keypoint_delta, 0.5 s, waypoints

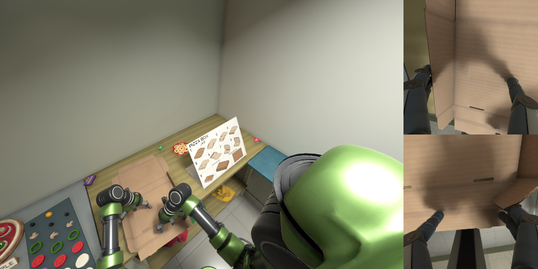R -144 809 256, 1 100 1, 84 -2 55, 100, tips 0 -59 145, 12 58 147, -12 58 147. L -343 810 300, -16 98 -9, 82 18 55, 126, tips 0 77 145, 12 -75 147, -12 -74 146. Base. Head -33 41. Camera 1699, 0 66 75, 100 0 0

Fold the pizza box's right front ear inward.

R475490530496500497504500503t500500500i500499500m500499500 L505516499485503484495489496t500491503i500501500m500501501 B500500500
